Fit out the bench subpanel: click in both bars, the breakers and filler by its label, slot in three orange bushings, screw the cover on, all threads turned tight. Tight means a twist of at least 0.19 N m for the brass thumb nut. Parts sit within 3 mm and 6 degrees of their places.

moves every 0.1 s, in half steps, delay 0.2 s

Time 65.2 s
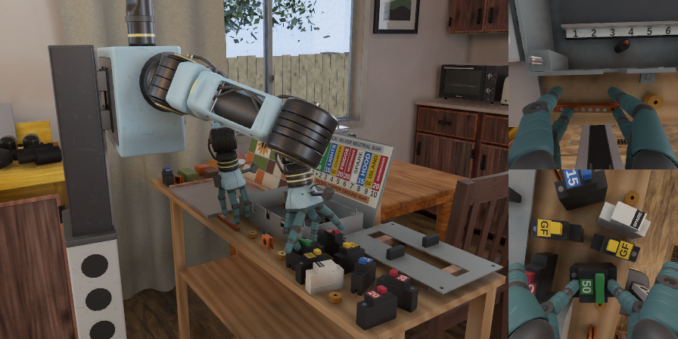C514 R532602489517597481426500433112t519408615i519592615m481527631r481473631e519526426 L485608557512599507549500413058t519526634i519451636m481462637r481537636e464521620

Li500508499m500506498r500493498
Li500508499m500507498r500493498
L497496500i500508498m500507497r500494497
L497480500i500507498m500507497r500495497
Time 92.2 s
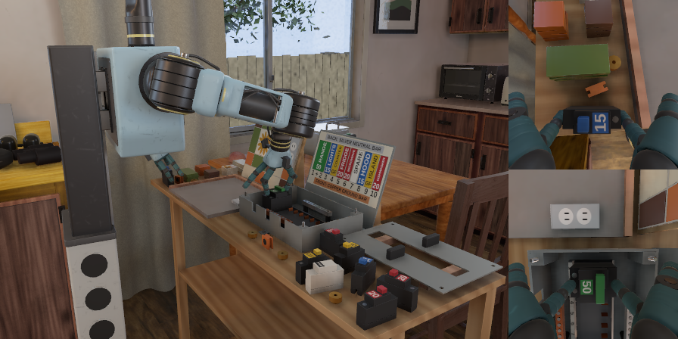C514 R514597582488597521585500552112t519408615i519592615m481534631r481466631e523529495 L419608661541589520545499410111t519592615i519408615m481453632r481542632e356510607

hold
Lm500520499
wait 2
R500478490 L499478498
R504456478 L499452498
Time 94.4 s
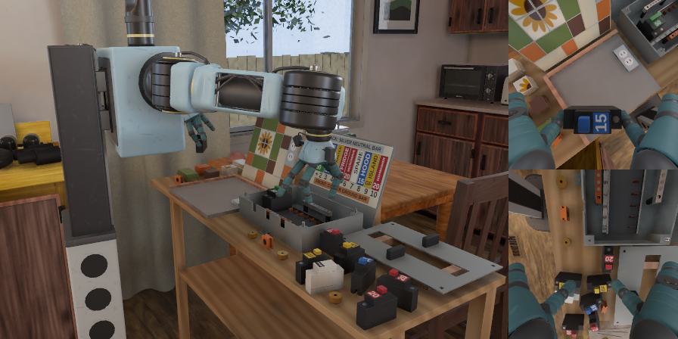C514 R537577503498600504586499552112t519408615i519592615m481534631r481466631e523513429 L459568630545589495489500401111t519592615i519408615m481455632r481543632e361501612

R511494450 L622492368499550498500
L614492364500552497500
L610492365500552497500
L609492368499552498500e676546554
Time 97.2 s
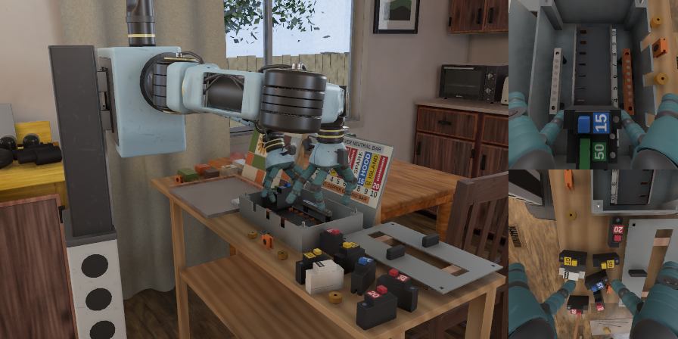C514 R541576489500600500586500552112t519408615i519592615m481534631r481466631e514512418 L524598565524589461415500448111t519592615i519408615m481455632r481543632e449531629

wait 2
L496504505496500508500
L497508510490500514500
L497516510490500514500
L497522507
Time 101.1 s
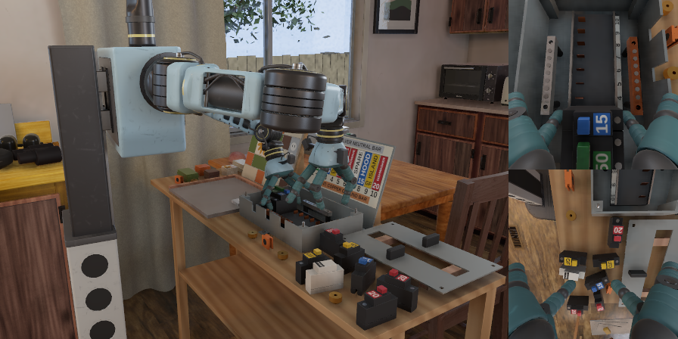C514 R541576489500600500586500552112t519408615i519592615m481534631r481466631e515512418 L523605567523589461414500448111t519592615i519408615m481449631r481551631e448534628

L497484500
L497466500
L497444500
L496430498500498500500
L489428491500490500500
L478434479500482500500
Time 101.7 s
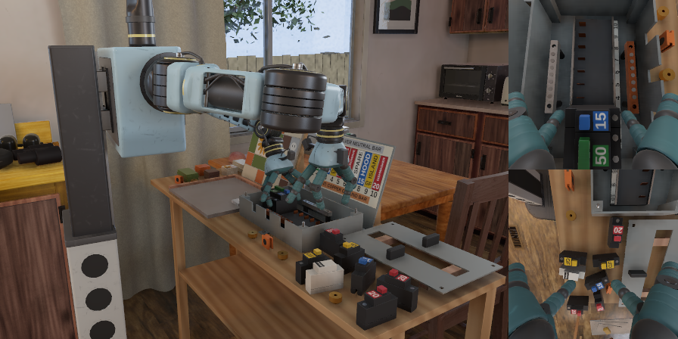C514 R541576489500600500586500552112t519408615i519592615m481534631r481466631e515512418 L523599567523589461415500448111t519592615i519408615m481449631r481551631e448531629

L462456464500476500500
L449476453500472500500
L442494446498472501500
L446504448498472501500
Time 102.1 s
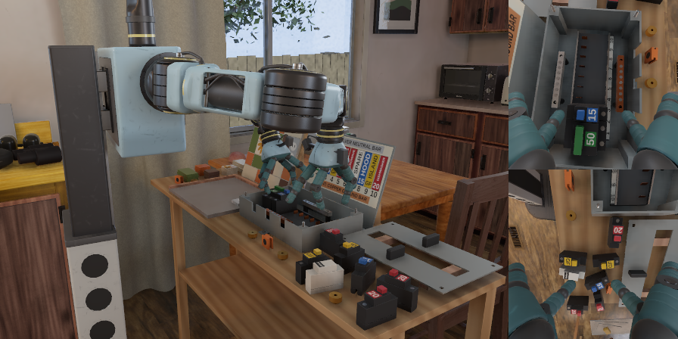C514 R541576489500600500586500552112t519408615i519592615m481534631r481466631e515512418 L520590564526589463419500442111t519592615i519408615m481449631r481551631e447528631

L468512469498478501500
L493520493
L503526508500494500500
L504526509
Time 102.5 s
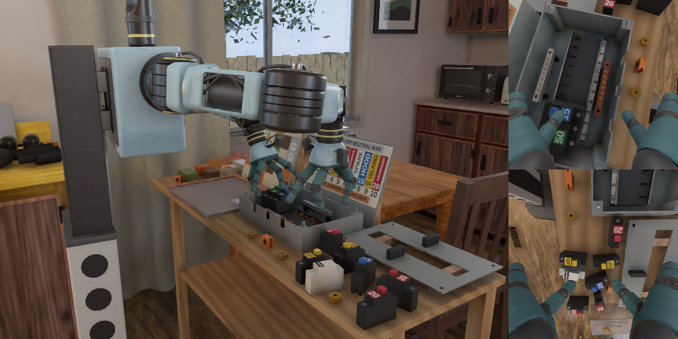C514 R541576489500600500586500552112t519408615i519592615m481534631r481466631e515512418 L513590556531589468429500430111t519592615i519408615m481449631r481551631e445530631

L501524504e502502499
L498524501
L497528500
L498532501m500503502
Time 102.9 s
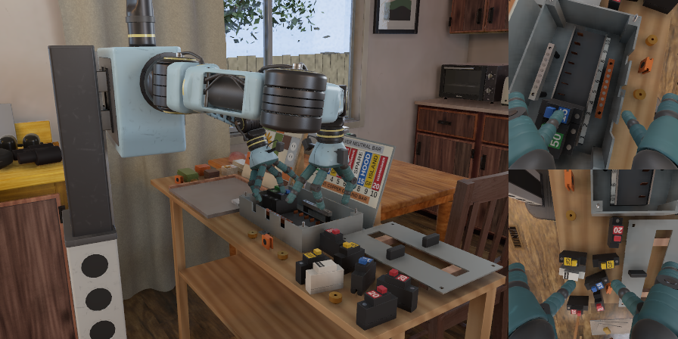C514 R541576489500600500586500552112t519408615i519592615m481534631r481466631e515512418 L514594557533589469431500428111t519592615i519408615m481448631r481551631e445531631

L500534503m500505503
L501534504m500507504
L501534504
L501530504m500507504
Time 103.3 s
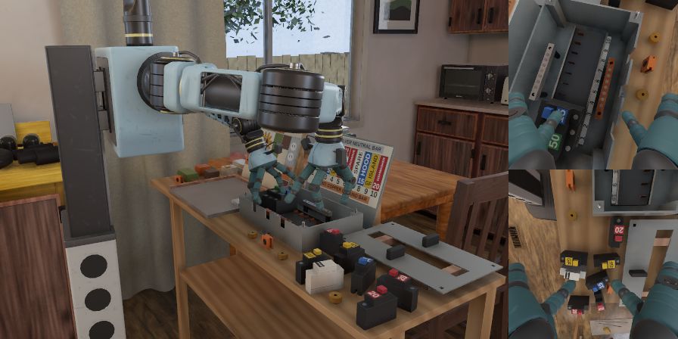C514 R540576489500600500586500552112t519408615i519592615m481534631r481466631e515512418 L513595557535589472431505428111t519592615i519408615m481446630r481551631e446531630

L501518504m500507504
L502502506m500507504
L502490506
L500482503m500507502
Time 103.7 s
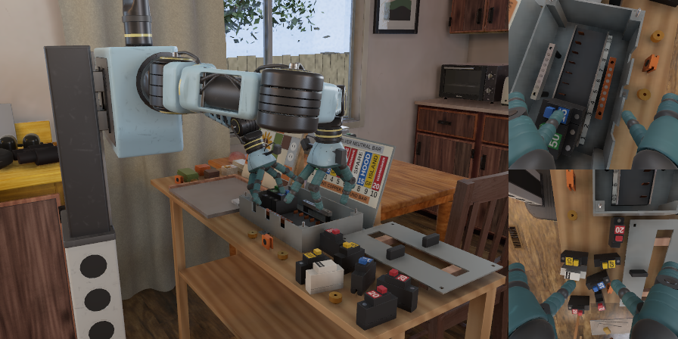C514 R540576489500600500586500552112t519408615i519592615m481534631r481466631e515512418 L513595557536589473431506428111t519592615i519408615m481448631r481551631e446532630

L497482500m500504500
L496486498m500499497
Lm500496497
Lm500495498
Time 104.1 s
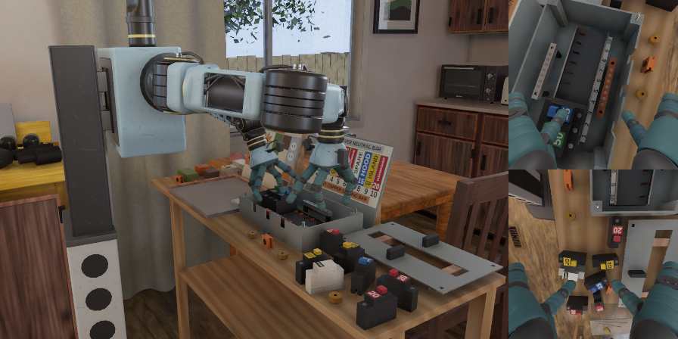C514 R541576490500600500586500552112t519408615i519592615m481534631r481466631e515512418 L514593557533590470431501428111t519592615i519408615m481454634r481551631e446530631

hold
Lm500498500
R497502500500506500500 L497498502
R494506492503534500500 L488484511501500502500
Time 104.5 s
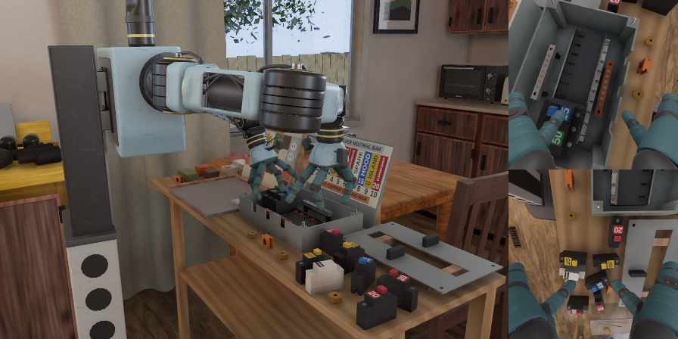C514 R541576489500600500586500552112t519408615i519592615m481534631r481466631e515512418 L513592557532589469431500428111t519592615i519408615m481450631r481551631e446530631

R491510484506568501500 L474468526505500504500
R488514479508600501500 L446460556511500512500
R488518477511620502500 L418462585518500519500
R488518477510630500500 L396468609523500525500
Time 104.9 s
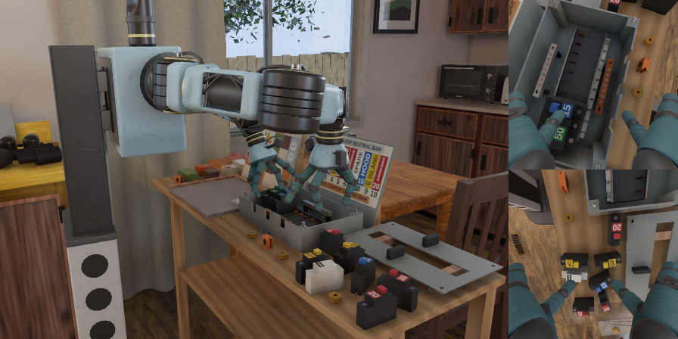C514 R541577488500600502595500532112t519408615i519592615m481534631r481466631e512512416 L511589560531590470431500428111t519592615i519408615m481449631r481551631e443527633

R486520478510634497500 L387476620527500527500
R486518478509634496500 L383480625528500529500
R485520476509636496500 L382482627528500529500
R487520475510636493500 L384482623527500530500
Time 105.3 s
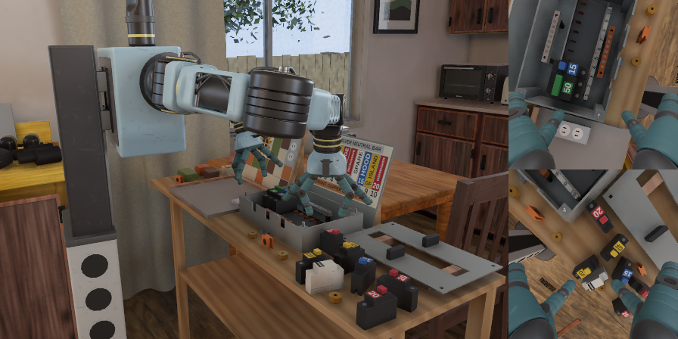C514 R539580484503600507593500463112t519408615i519592615m481534631r481466631e507513411 L496584576520596481431500428111t519592615i519408615m481449631r481551631e427520639

R487520475507636490500 L391484615525500529500
R486520478505636489500 L413488592522500524500
R488520479503636490500 L436492565516500518500
R489520481502636489500 L464494538
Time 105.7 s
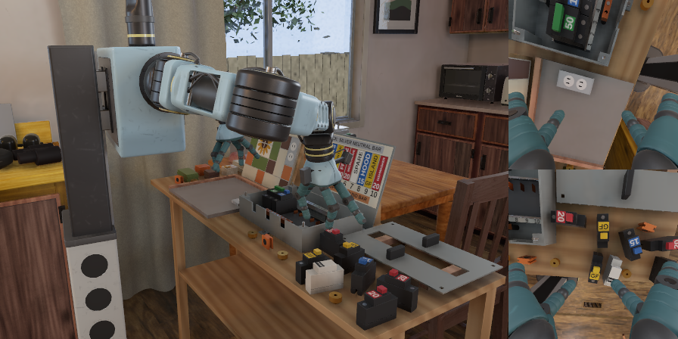C514 R537583480512599506543500410112t519408615i519592615m481534631r481466631e503513408 L478582596506600495431500428111t519592615i519408615m481449631r481551631e410515641

R489522481499636488500e525506514
R490522480496636488500 L493498507
R490522480495636489500
R489526478491630491500
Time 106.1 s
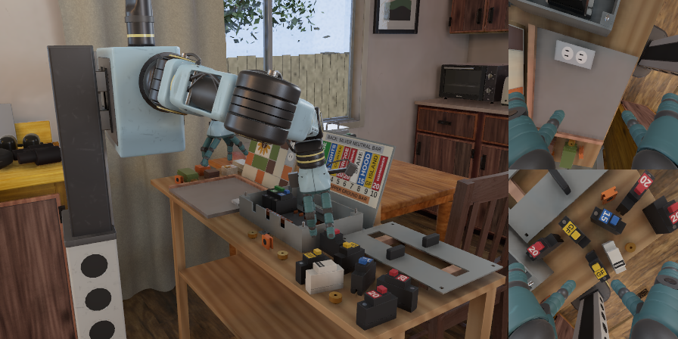C514 R536587477518598494470500405112t519408615i519592615m481534631r481466631e505514410 L472581602500600500431500428111t519592615i519408615m481449631r481551631e407514640

R489530478493618493500
R490530483494584495500
R492526486496548498500
R493518490
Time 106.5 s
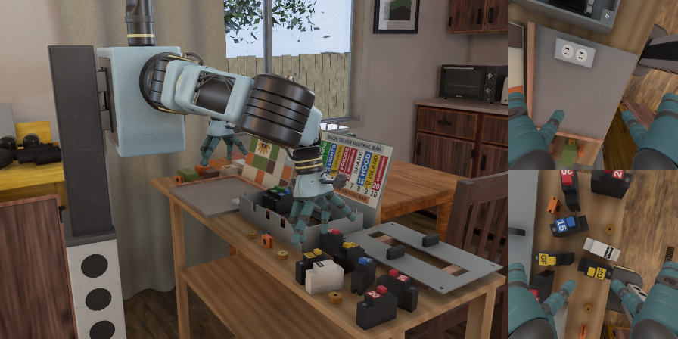C514 R534591473513597479416500446112t519408615i519592615m481534631r481466631e510516414 L472581603500600500431500428111t519592615i519408615m481449631r481551631e407514640

hold
hold
hold
hold
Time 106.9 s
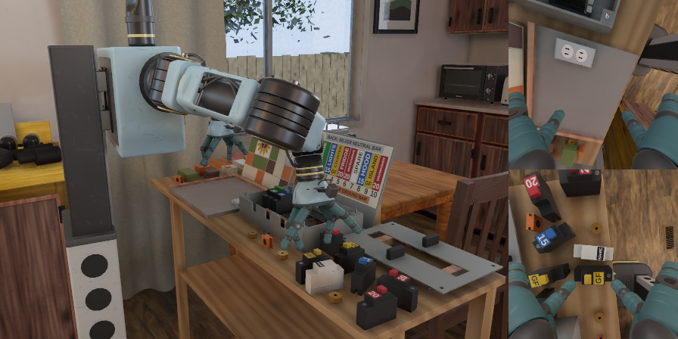C514 R533594472510597476409500459112t519408615i519592615m481534631r481466631e510517414 L472581603500600500431500428111t519592615i519408615m481449631r481551631e407514640

R499512498500502497500 Lt500471515i500538516m500511500r500488500
R499522498 Lt500462516
R499532498 Lm500511500r500489500
R499534498 Lt500481503i500519503m500511500r500489500
R499530498 Lt500487501i500514501m500511500r500488500
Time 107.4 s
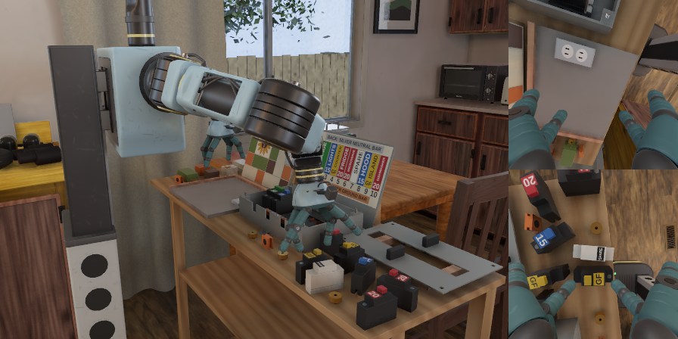C514 R533596472511597476409500459112t519408615i519592615m481534631r481466631e510518414 L472581603500600500431500428111t519571628i519430628m481455631r481544631e407514640

R497522500 Lt500488500i500513500m500512500r500488500
Lt500488500i500513500m500511500r500494500
Lt500489500i500512500m500505500r500495500
Lt500488500i500512500m500504500r500496500
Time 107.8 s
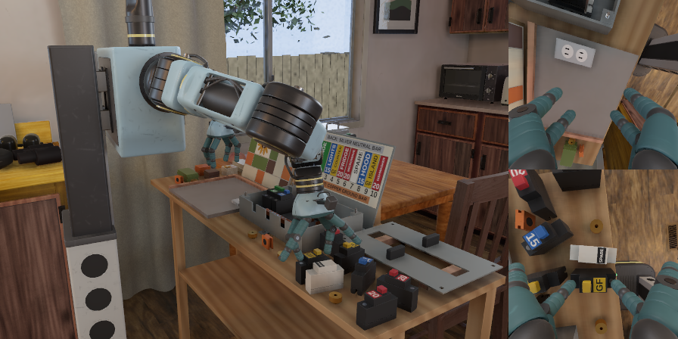C514 R534601472511597476409500459112t519408615i519592615m481534631r481466631e511519416 L472581603500600500431500428076t519546631i519454631m481469631r481530631e407514640

Lt500488500i500512500
Lt500488500i500512500
Lt500496499i500507499m500508498r500492498
Lt500487496i500522494m500523492r500477492
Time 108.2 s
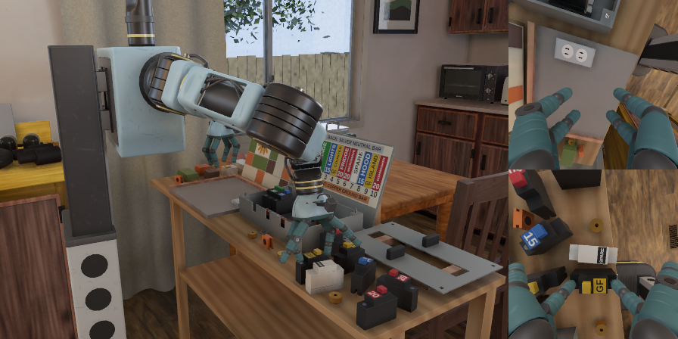C514 R534601472511597476409501459112t519408615i519592615m481534631r481466631e511519416 L472581603500600500431500428048t519532631i519467631m481474632r481527631e407514641

Rm500487501r500512501 Lt500496499i500506499m500505498r500494498
Rm500484499r500515499 Lt500488497i500515496m500512496r500488496
Rm500481496r500518496 Lt500504502i500493503m500487504r500513504
Rm500482495r500518495
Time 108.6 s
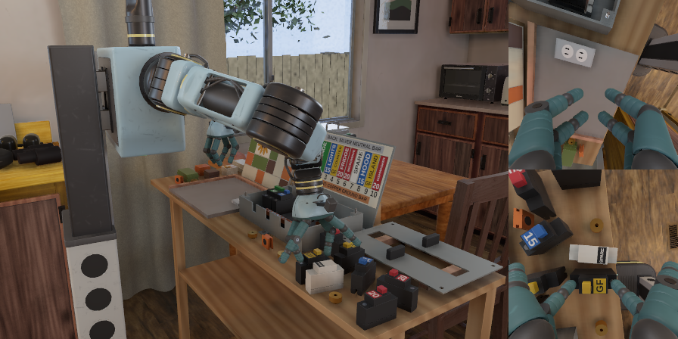C514 R534601472511597476409501459112t519408615i519592615m481529632r481470631e511519416 L472581603500600500431500428024t519522629i519481629m481486628r481513628e407514640

Rm500482495r500518495 Lm500488503
Lr500506501
Li500498500
hold
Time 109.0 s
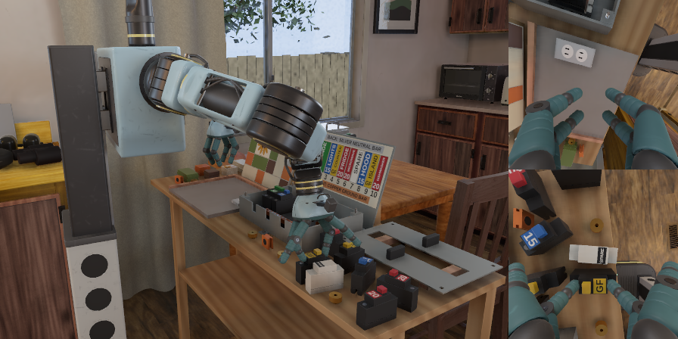C514 R534601472511597476409501459112t519408615i519592615m481527631r481472631e511519416 L472581603500600500431500428033t519525631i519476631m481476631r481524631e407514640

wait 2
R499478498
R498452501
R499414508
R496384522
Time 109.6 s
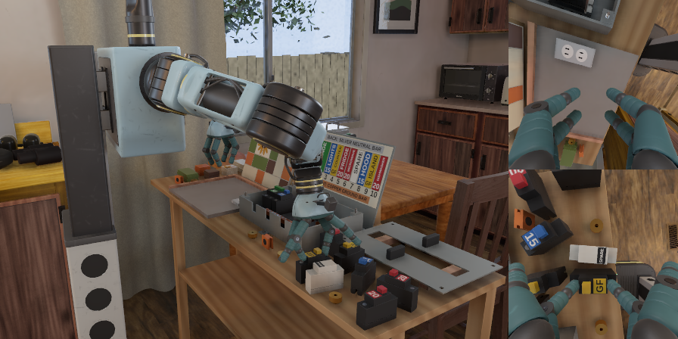C514 R534599472511597477409501460112t519408615i519592615m481527631r481472631e511519415 L472581603500600500431500428034t519525631i519475631m481475631r481525631e407514640

R495380555500496500500e530478528
R492396592e561482562
R490432627498494501500
R488464649498492501500
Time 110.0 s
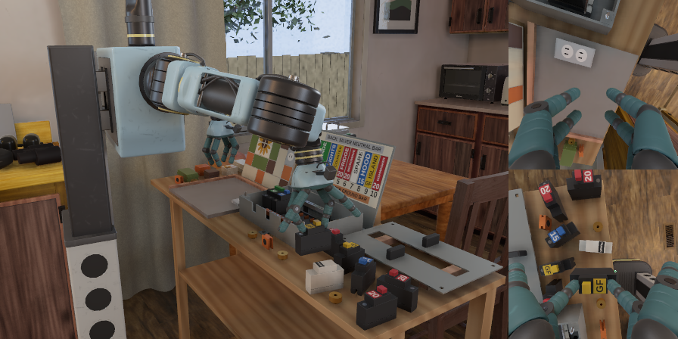C514 R533583477512597477409501459112t519408615i519592615m481527631r481472631e511516415 L472581602500600500431500428034t519525631i519474631m481475631r481525631e407514640

R486486660
R484496664500492500500
R483500665503492500500
R482504663503492500500
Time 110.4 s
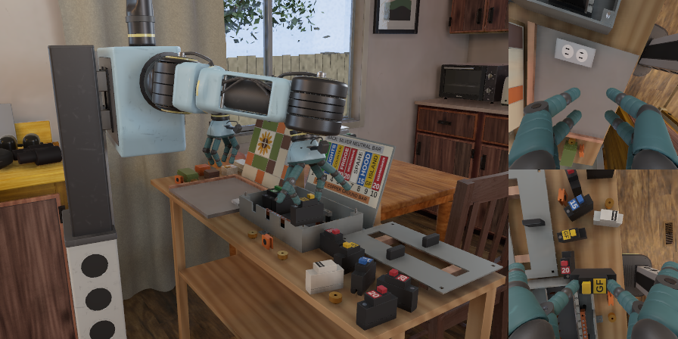C514 R532577503512596476411500455112t519408615i519592615m481527631r481472631e528517440 L472581603499600500431500428034t519525631i519474631m481475631r481525631e407514641

R483504665503492500500
R483504665
R484508666502492499500
R485516661
